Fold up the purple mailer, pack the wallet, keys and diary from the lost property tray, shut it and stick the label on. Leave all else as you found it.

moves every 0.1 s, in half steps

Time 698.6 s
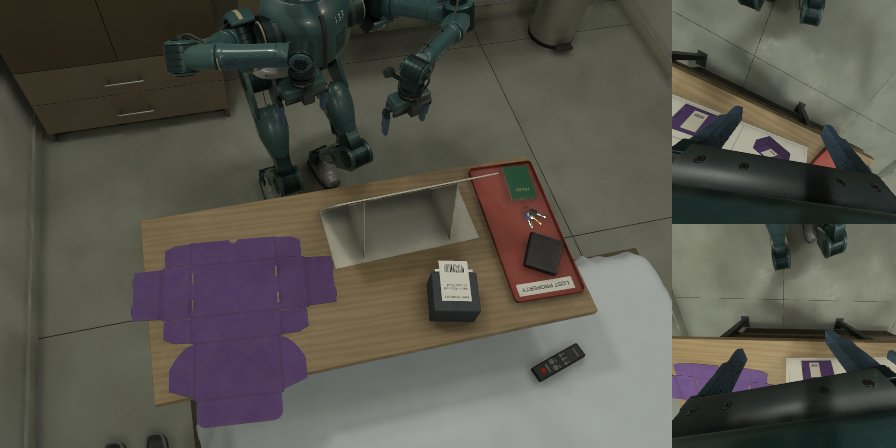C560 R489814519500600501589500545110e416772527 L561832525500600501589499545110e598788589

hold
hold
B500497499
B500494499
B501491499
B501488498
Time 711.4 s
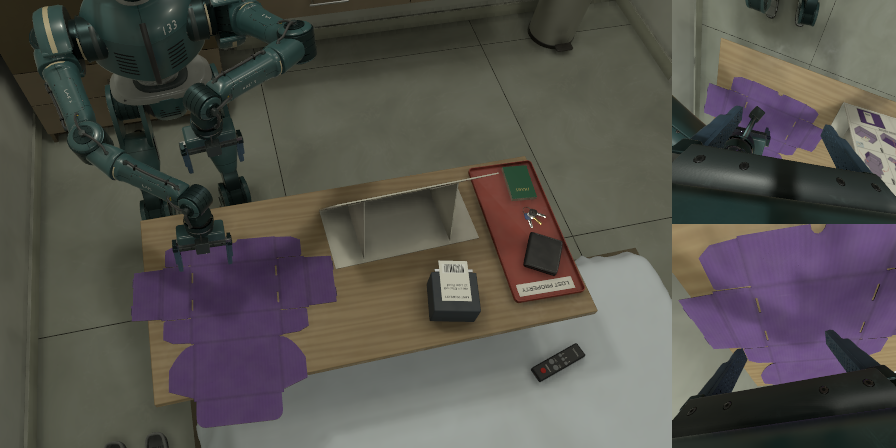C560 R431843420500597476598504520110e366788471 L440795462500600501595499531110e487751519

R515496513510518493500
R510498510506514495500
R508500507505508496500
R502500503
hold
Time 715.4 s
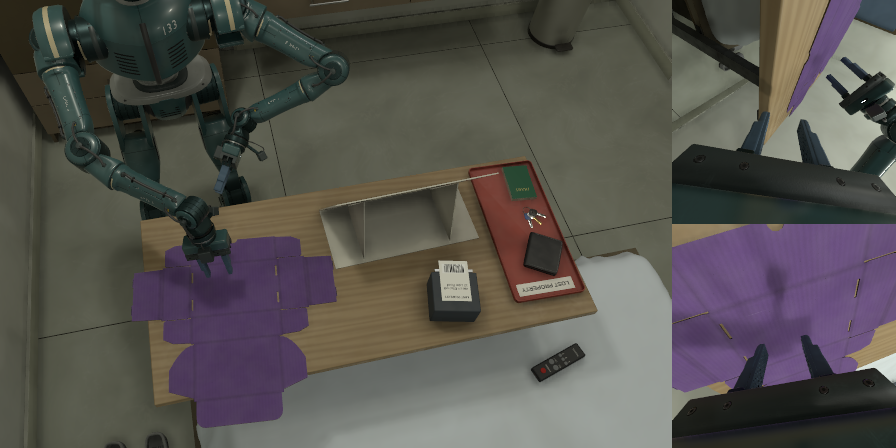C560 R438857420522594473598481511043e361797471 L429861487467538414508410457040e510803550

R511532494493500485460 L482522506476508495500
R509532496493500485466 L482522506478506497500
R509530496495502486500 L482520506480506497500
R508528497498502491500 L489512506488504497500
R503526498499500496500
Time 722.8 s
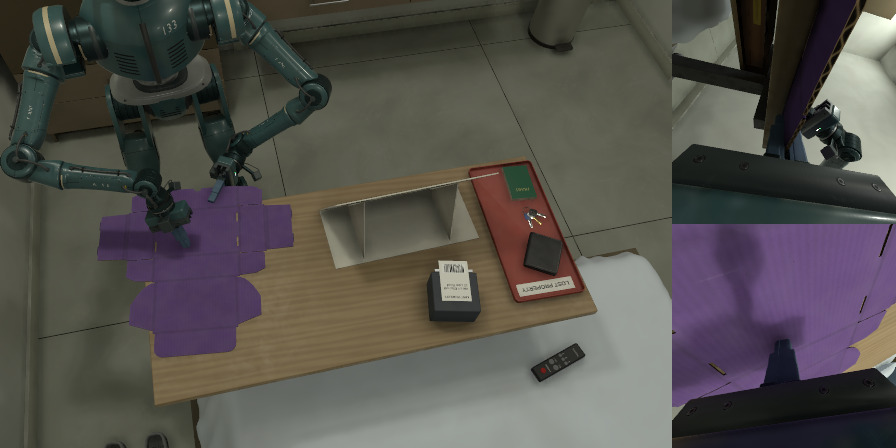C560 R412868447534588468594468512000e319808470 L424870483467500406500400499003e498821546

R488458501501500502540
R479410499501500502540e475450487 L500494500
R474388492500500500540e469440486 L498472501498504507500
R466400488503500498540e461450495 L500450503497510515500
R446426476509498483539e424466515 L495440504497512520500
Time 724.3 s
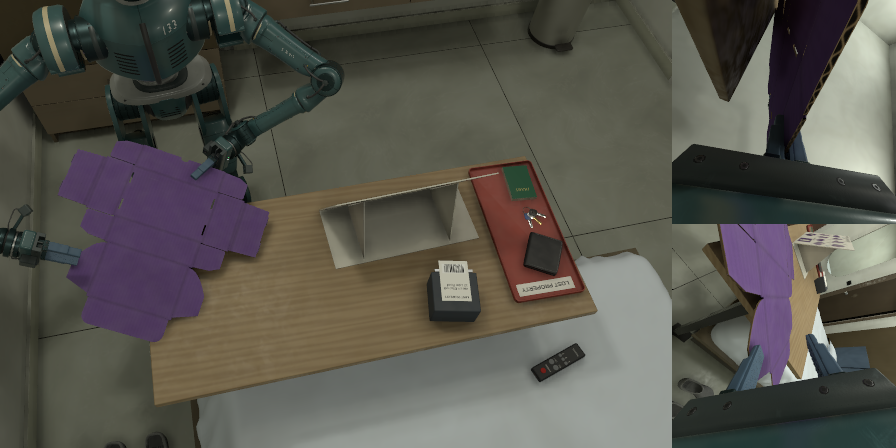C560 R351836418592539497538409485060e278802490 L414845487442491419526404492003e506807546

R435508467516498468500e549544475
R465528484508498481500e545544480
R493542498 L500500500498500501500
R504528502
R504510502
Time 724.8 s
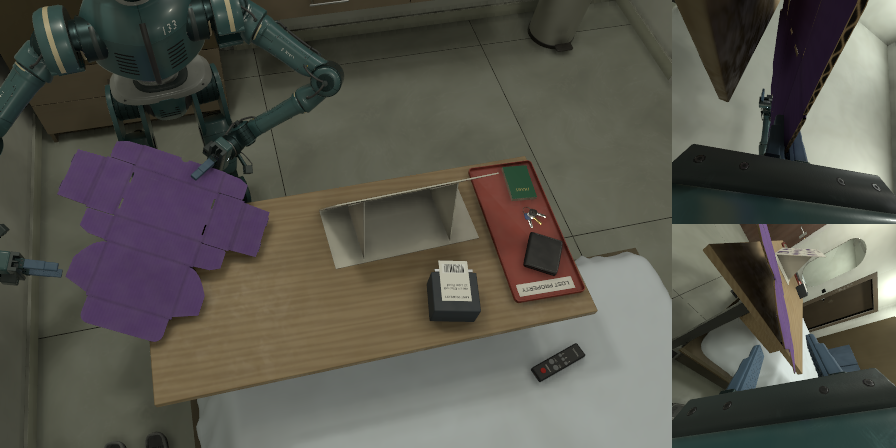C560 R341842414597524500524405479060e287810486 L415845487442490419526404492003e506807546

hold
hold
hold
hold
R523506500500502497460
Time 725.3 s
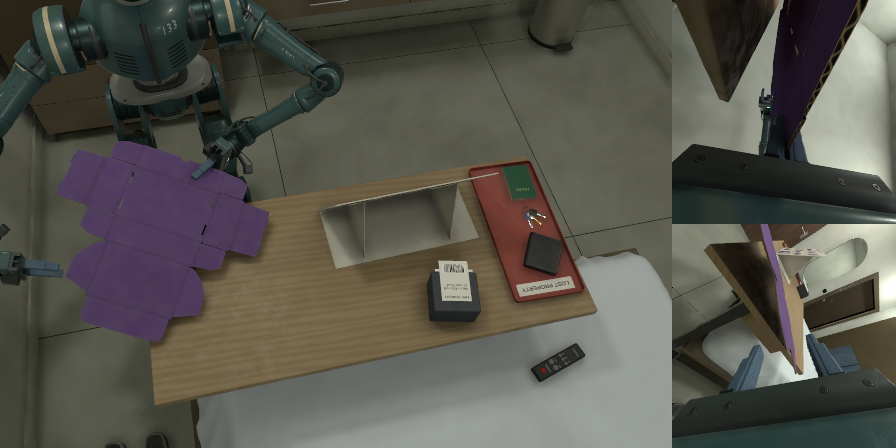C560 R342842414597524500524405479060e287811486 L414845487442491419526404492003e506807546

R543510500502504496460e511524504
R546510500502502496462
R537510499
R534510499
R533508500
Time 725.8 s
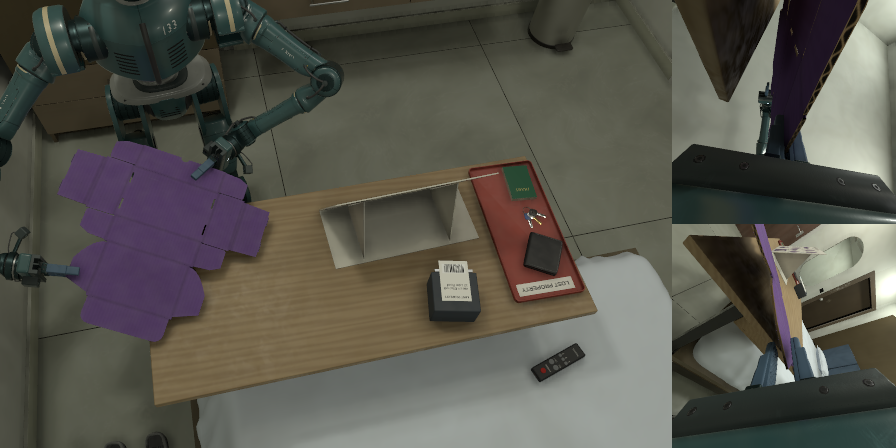C560 R353845414598522499521405478018e291815487 L414845487442491419526404492003e506807546

R520504500
hold
R500500500
R500500500500500500482
hold
hold
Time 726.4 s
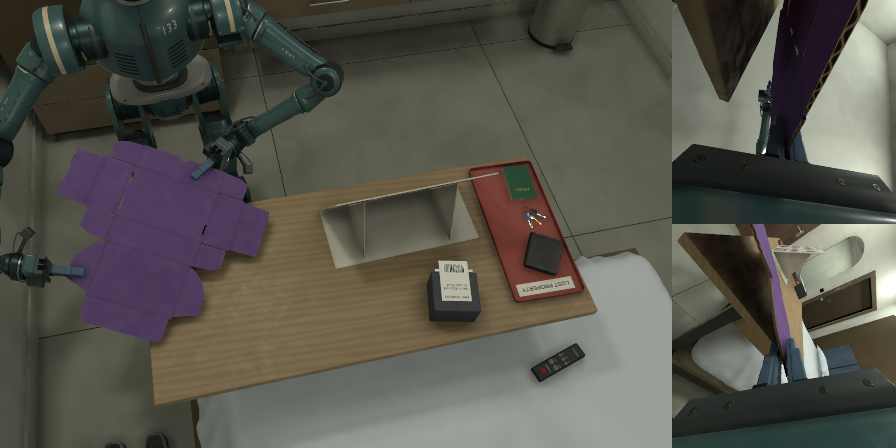C560 R355845414598522499521405478005e291816486 L414845487442491419526404492003e506807546

hold
hold
hold
R508492494491496502500 L502498499500498500500
R519482485481492502500 L503496498503496498500
R530472480473486501500 L504494495506494495500
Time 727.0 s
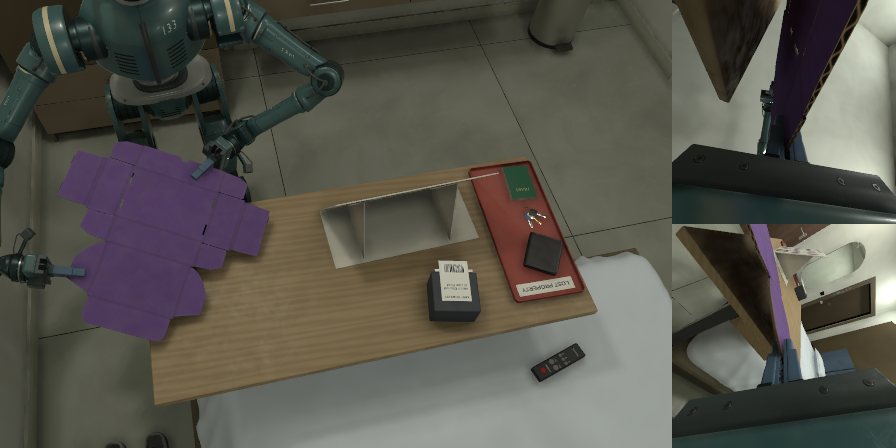C560 R357843412597522501522404485002e294815484 L415844487443492418525404491003e507807546

R537464476466482501500 L505494494508492494500
R544456479456480501500 L504496492510490493500
R551450484449476499500 L504496492512488493500
R558446494443474498500 L506492488514486492500
R561444504439474496500 L505492484516486491500
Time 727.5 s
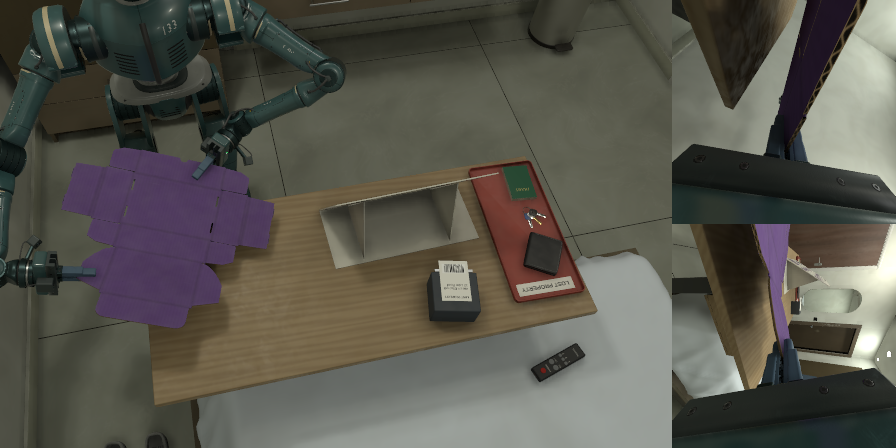C560 R369831407596525511520407531002e306810475 L416843486450506414519403482003e508805547

R559446518436474491500 L504490479517486492500
R556448530433472488500e497498500 L502490476517484492500
R550454542433474488500 L502490476518484494500
R542460551433474485500 L502490476518486494500
R532472559434476483500 L502490476516486495500e487476460
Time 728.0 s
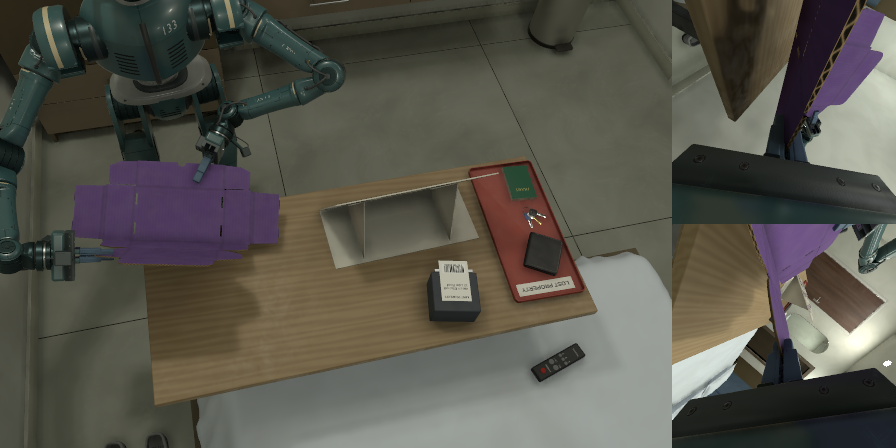C560 R382817415595527518500445583002e304809475 L418841482462526411514407467003e507800542

R525484562434478480500 L503492475518486497500e487472460
R517494565439480479500 L503492475518488497500e487474467
R510504563441482479500 L505492476516490498500e491476474
R505514559446484478500 L503492478514490499500e489480476
R501520554451486479500 L503494478516490501500
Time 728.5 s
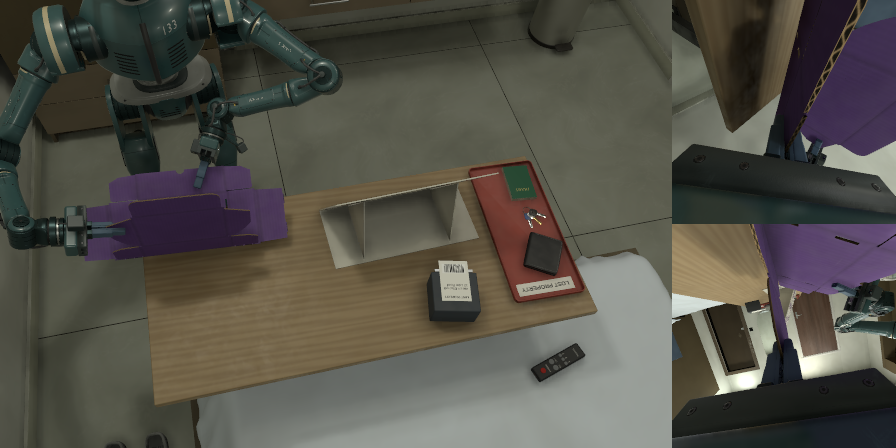C560 R385817431595523519480503598002e296818485 L419840476474543413513413453003e504793533

R500522546460488480500 L503494480511492502500
R498524537467490483500 L504494482508494501500
R499522528473492485500 L502496486507496502500
R499518521482494489500 L502496489505496504500
R501510514491494494500
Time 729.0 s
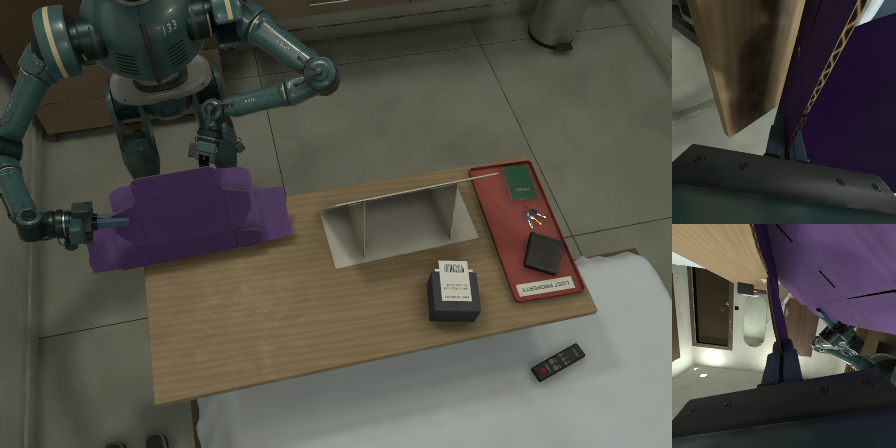C560 R384823440597517519476537590002e293825493 L420840472480553417514418444003e502788529

R502504506 L500498493499498506500
R503500498507496500500 L498504497506498508500
R506498491513496500500 L497512500517498509500
R508500481520498503500 L497524502528498511500
R511500474525498503500 L498536507540500512500
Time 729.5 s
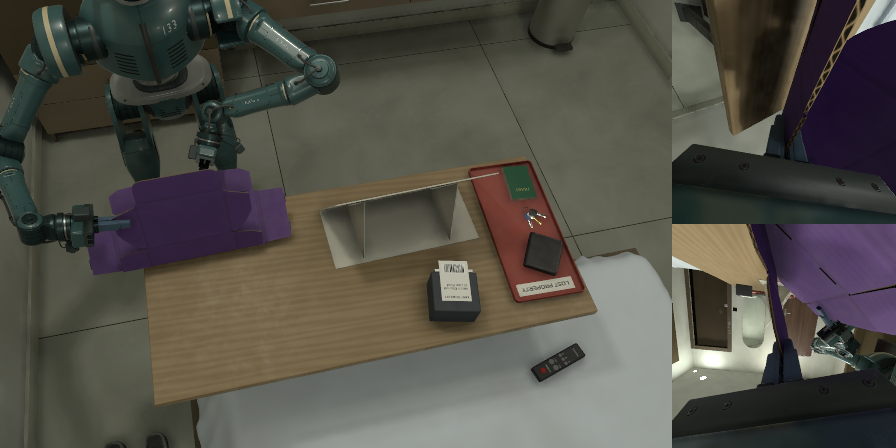C560 R385824438596518521474531592002e295824491 L420842473478562425518427434003e502786529

R510500467527498502500 L498544507549500515500e494460489
R510500464528498504500 L499550506555500516500e491456484
R509502463529500505500 L501554504558500514500e483462478
R510506464529500505500e522490486 L501554502558498514500e475468471
R510508464526500505500e537484469 L502550499553498513500e471480469
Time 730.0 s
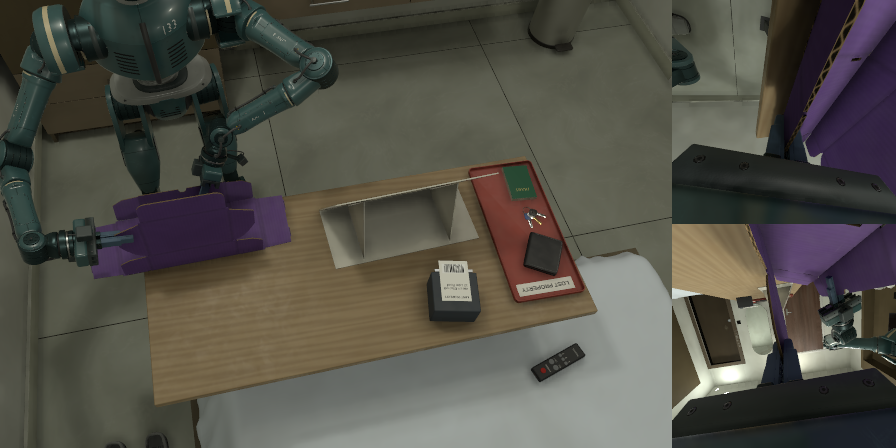C560 R388825429595518525473506596002e304821482 L420856474466586462525469408003e499777524

R507510467525498506500e540480470 L502544496547498512500e474500472
R506510475518500507500 L501534494537498512500
R505514484515500506528 L500528497526496508500
L499516498513496507500
hold
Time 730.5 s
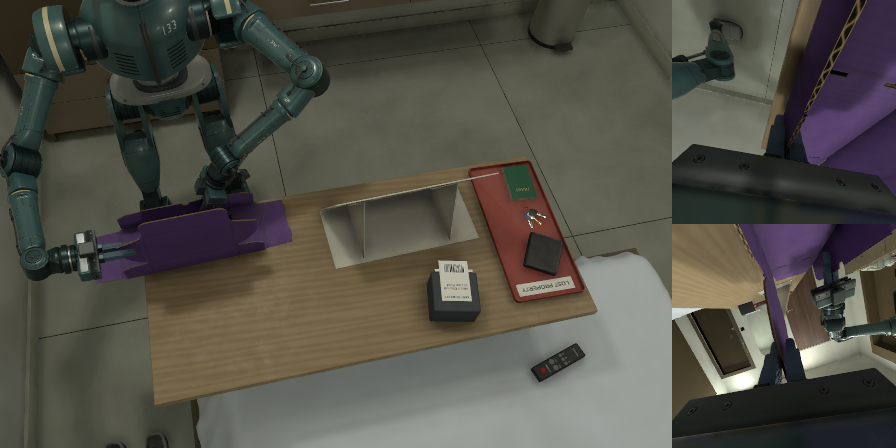C560 R390827422594516529473490596012e312818477 L420864473460591488527499404003e495779520

hold
R499500498 L500502500
L500502500
hold
hold
R496500498 L500502500
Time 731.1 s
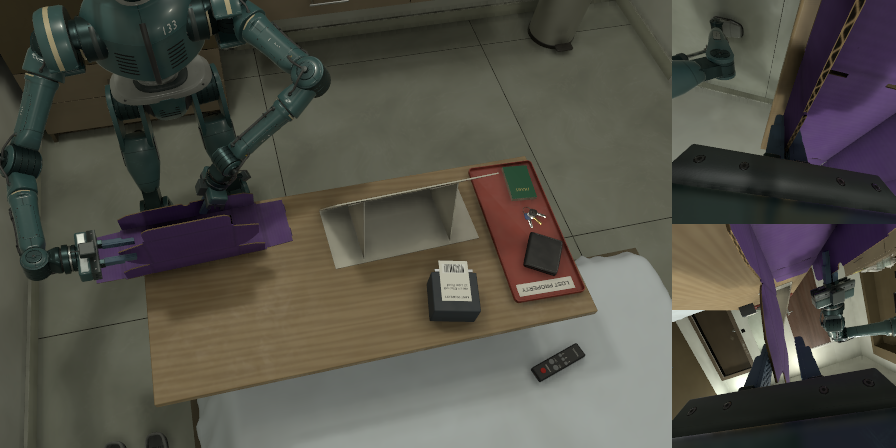C560 R390827422594517529473490596030e312817477 L420864473459591488527499404003e495780520

R470496490
R442494484503502500477
R438502482516510511500
R448514482527520522500
R458526482539528531500
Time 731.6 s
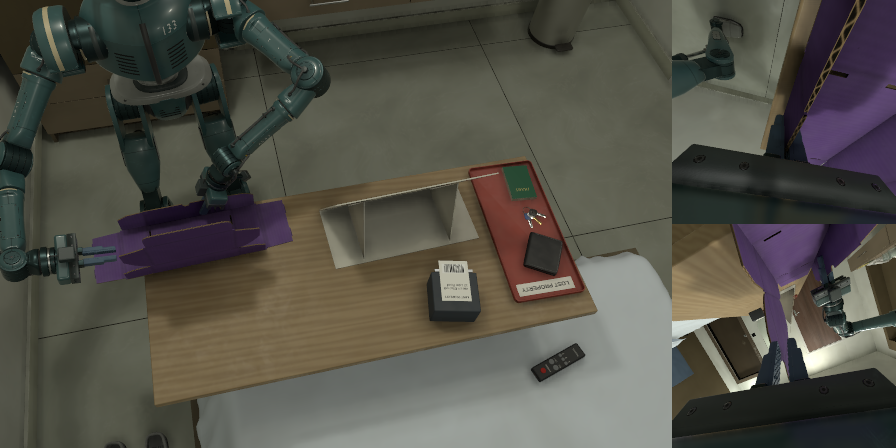C560 R377828418595523523482477596007e306815478 L420864473460591488527499404003e495780520

R464534482547534535500
R471536485549536538500e458480512
R479536486549536538500e468476504
R486538485549536538500e483478501
R494542489549536538500e495480494
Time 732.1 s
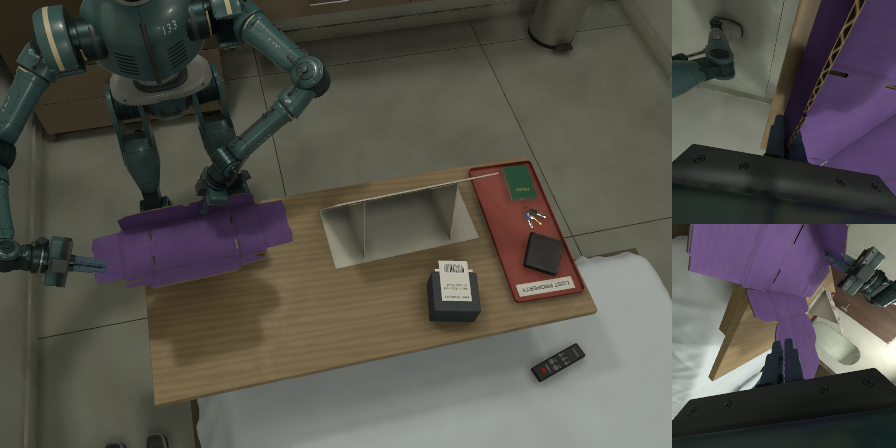C560 R370838414587548509527438574005e297810480 L420864473460591488527499404003e495780520

R504540492549536538500
R511542492549538538500
R517542492549538538500
R516540495547534535500
R510524497530520523500
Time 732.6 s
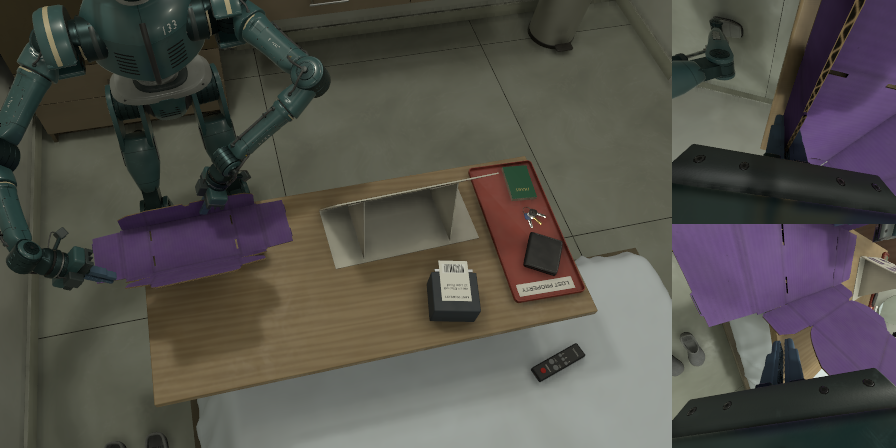C560 R373850412568572510569432525005e304806474 L420864473460591488527499404003e495780520

hold
hold
hold
R520526500500502500495 L498502501
R539550498
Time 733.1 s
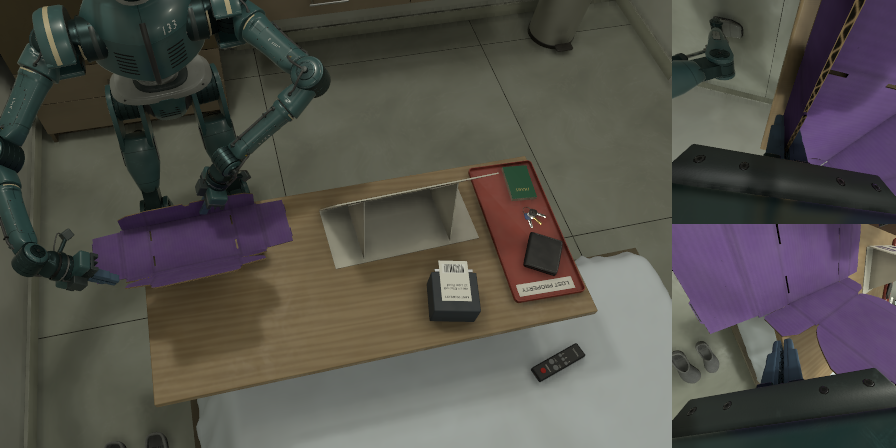C560 R375852412566574511572433520000e307806473 L420864473460591488527499404003e495780520

R546560498 L501504502
R543554500 L501504502501500502500
R528534517500502500500
R515518539500500500500e469512516
R506494554498500501500e443502521
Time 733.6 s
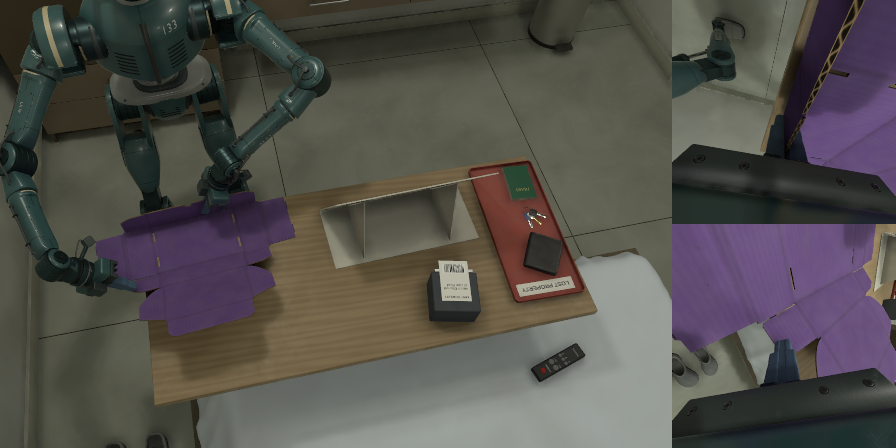C560 R383863414566575509572434519000e310811474 L420865473460591488528500404003e495780520

R500474556496502501500e434498525
R511468554496504501500e446492521
R529472551496504501500
R546480540496504501500
R557492529496504501500
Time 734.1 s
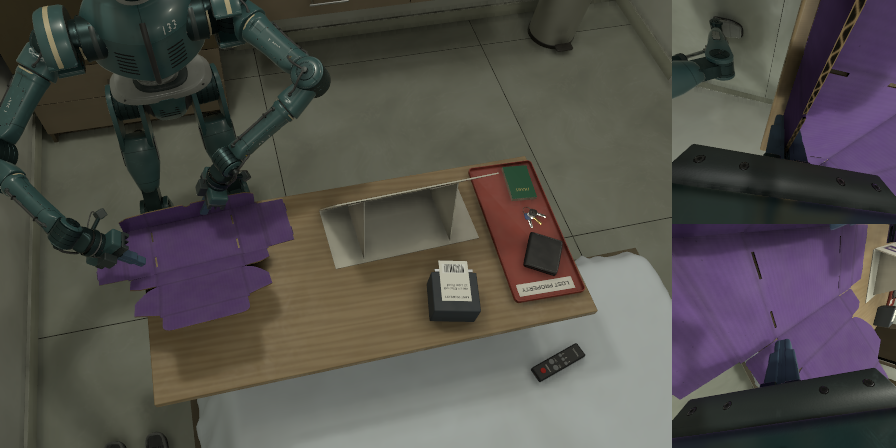C560 R389856428565576503574436520000e299810478 L420865473460591488527499404003e495780520

R561502511496502501500
R559510498496502501500
R545516483
R533520477498502501500
R526522475
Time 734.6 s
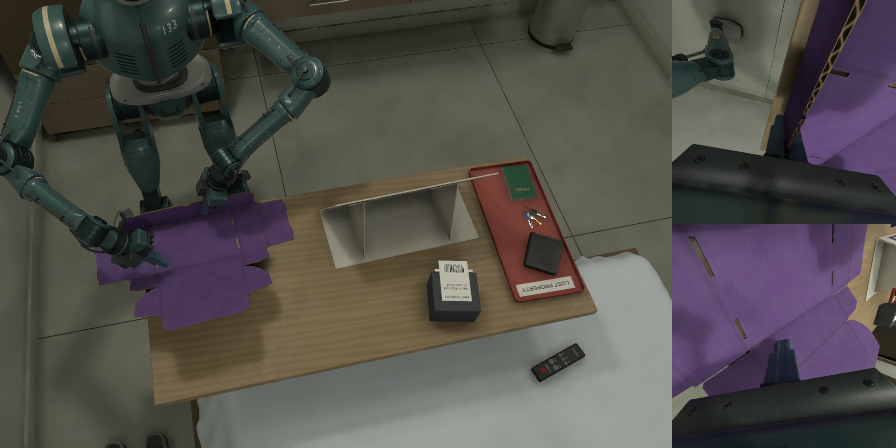C560 R403859427564576500575437520000e310812475 L420865473460591488527499404003e495780520

R525520476
R513512485497500500500
R500500497
R474484515500500500500
R452474529503498500500
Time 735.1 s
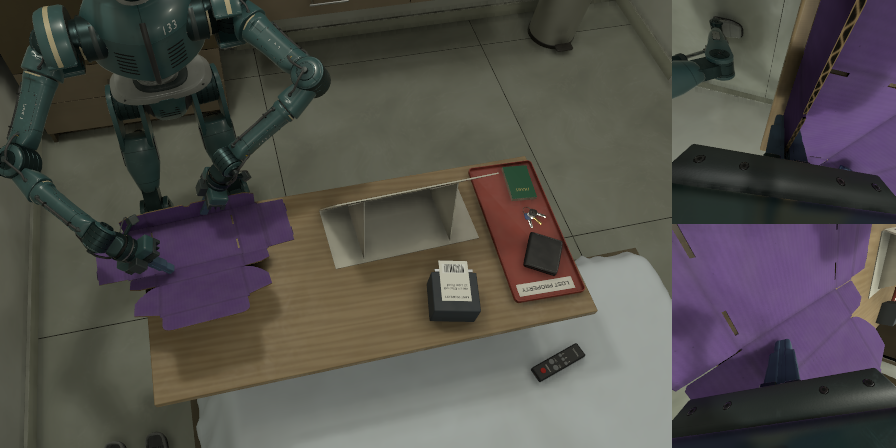C560 R404860425564576499575437521000e312813474 L420865473460591488527499404003e495780520

R437476523504498499500e438484515
R434486513506496498500e447486516
R431498515508494497500e450492520
R428508527510494497500
R425512547510494497500
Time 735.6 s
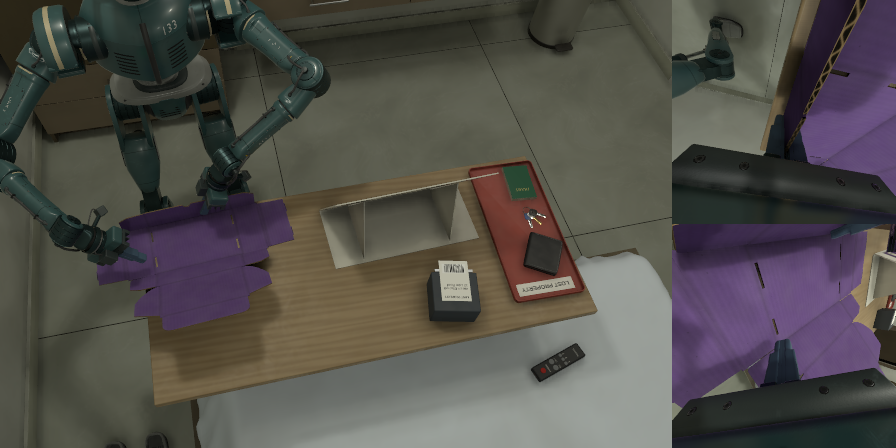C560 R385858431565575506573435519000e296810480 L420865473460591488527499404003e495780520

R425510567508494497500
R423506574
R423502571
R433502571
R453502566
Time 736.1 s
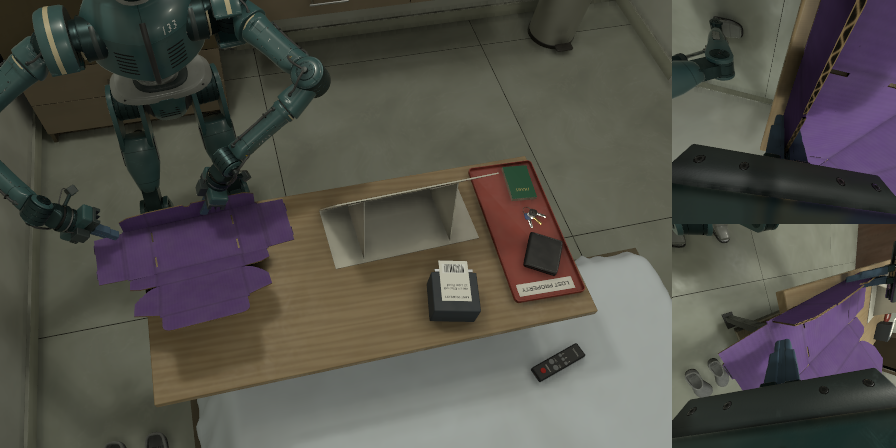C560 R364859450566574510572433519000e274803495 L420865473460591488528499404003e495780520

R492504556
R530506545
R545508533
R546506518e518512481
R532504483500498503500
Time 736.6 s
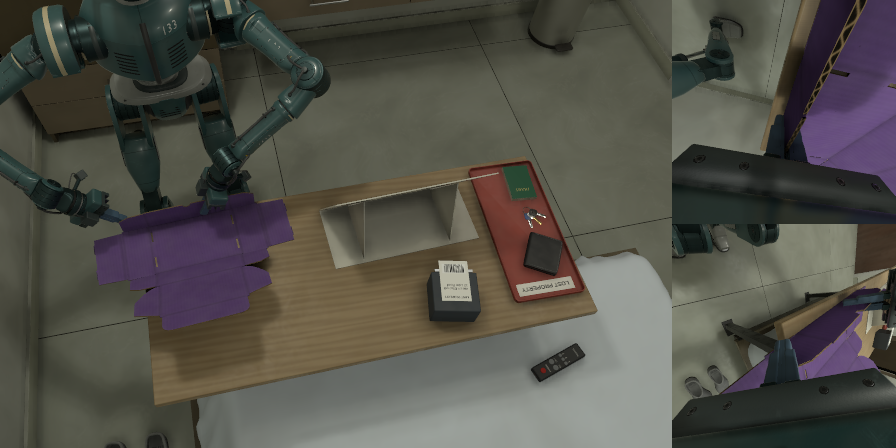C560 R370861462566574510572433519000e273803497 L420865473460591488527499404003e495780520

R520502450501498504500
R525500441500498507500
R540500444500498510500
R555500460501498512500
R564500481500498510500
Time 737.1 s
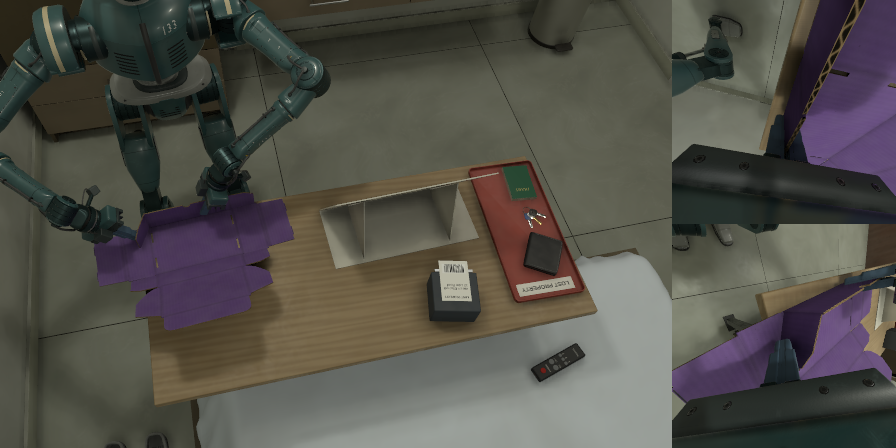C560 R380861449560579513576439520000e287809486 L420865473460591487528499404003e495780520

R565500503500498510500
R561498521500498510500
R548498534500500507500
R532500539501500504500
R519500541500498503500
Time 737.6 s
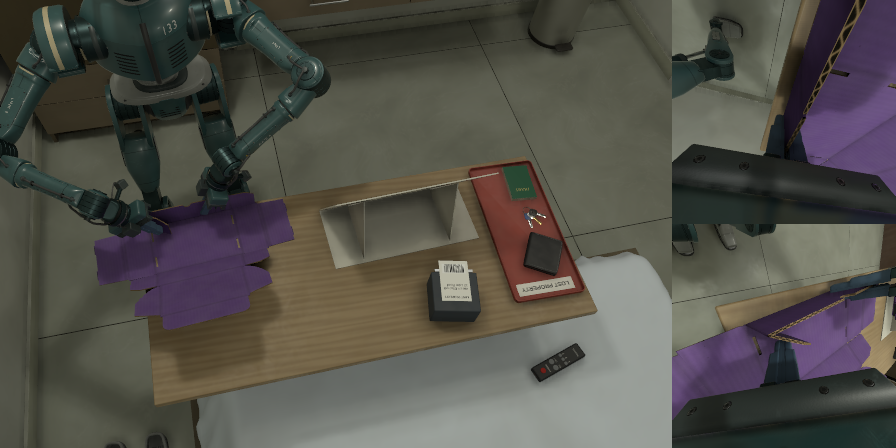C560 R394861455553583514581445521000e298812480 L420865473460591488527499404003e495780520

R513500540 L497500500
R508500527500500500500
R500500503
R484502472502500499500
R468500449501502494500
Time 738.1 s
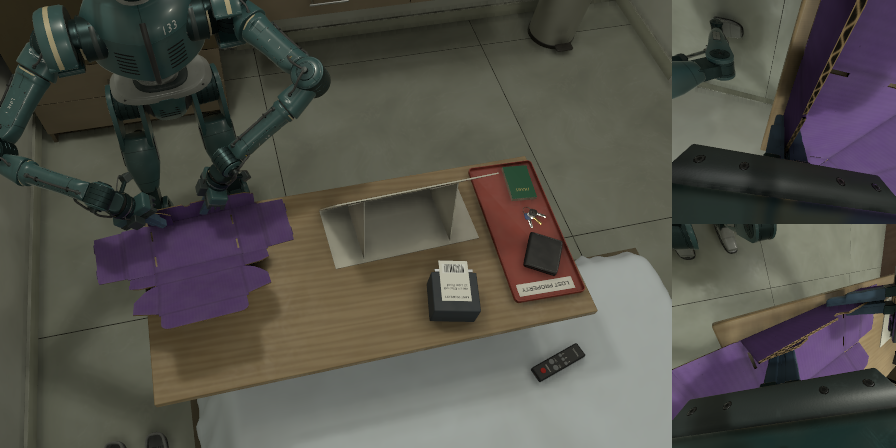C560 R395861458553584514581445522000e297812480 L420865473460591488527499404003e495780520

R452500454498502491500
R443498468498502491500e459484519
R449476469500502493500
R462456464499502498540
R485446464489502521500
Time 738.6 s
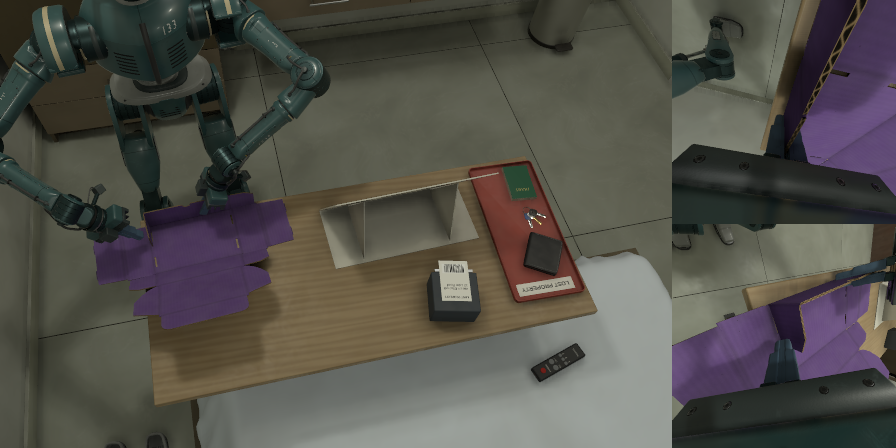C560 R382856447558580512578440521000e289807483 L420865473460591488527499404003e495780520

R506442462478502544500
R525450453473504553500
R532462446473506551500
R522480463483504531500
hold
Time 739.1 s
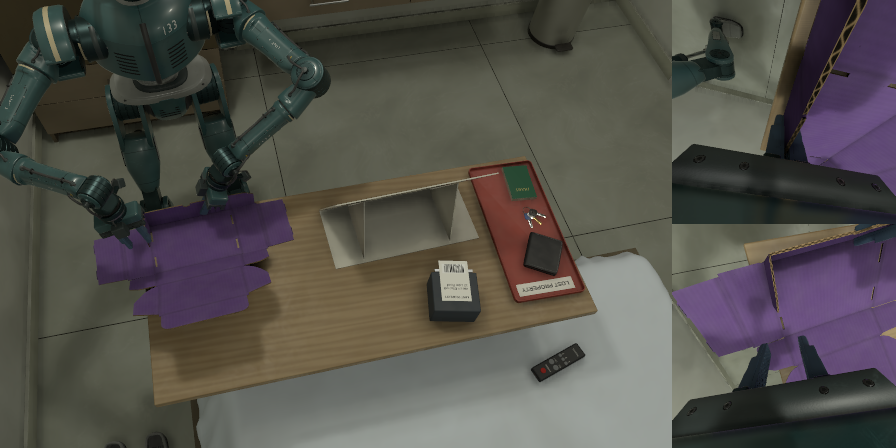C560 R387844435523597492594480526040e306798470 L420865473459591488527499404003e495780520

hold
R500500500
R505498494498500504500
R523494465490502520500
R539488440481502535500
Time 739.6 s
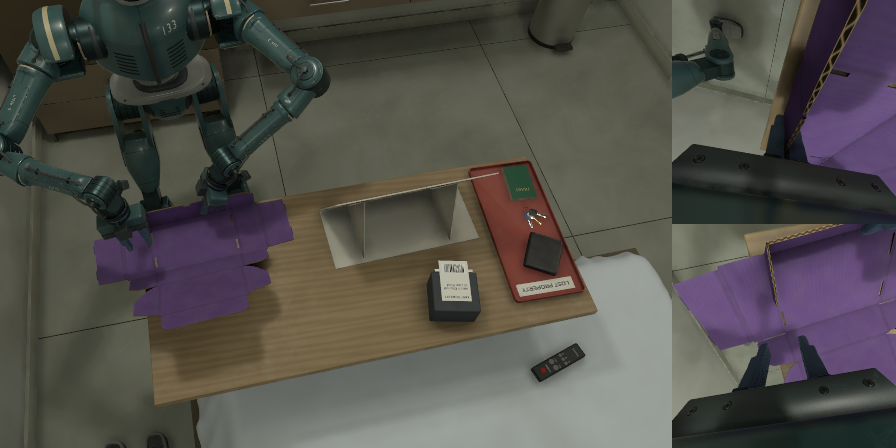C560 R389844432516598488596487526040e312797468 L420865473460591488527499404003e495780520

R530490457485502527500
R511496484
hold
hold
hold
